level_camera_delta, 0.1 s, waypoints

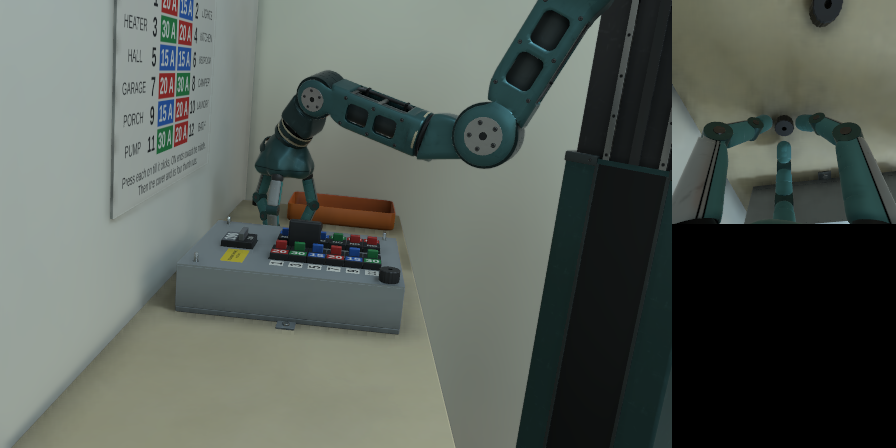R -69 274 1102, 0 100 0, 75 0 -67, 33, tips 0 -25 152, 21 12 152, -21 12 152. Base. Camera 300, 2 23 97, 100 -10 0

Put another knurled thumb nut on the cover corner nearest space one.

R500510500500500501501t500499499i500500500m500499500 B500500500
